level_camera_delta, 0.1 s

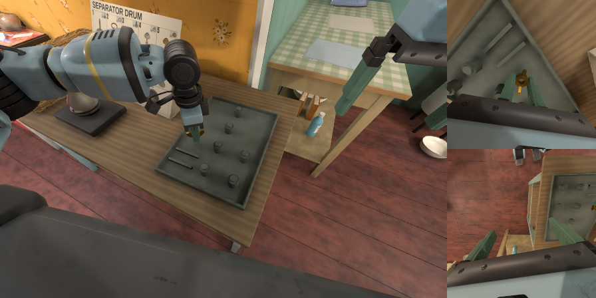R 231 160 180, 0 100 0, -98 0 22, 110. L -84 382 335, 0 100 1, -24 -1 97, 25. Base. Camera 440, 0 81 59, 100 0 0

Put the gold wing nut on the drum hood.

R500500500 L485453506500497500490 B500500500
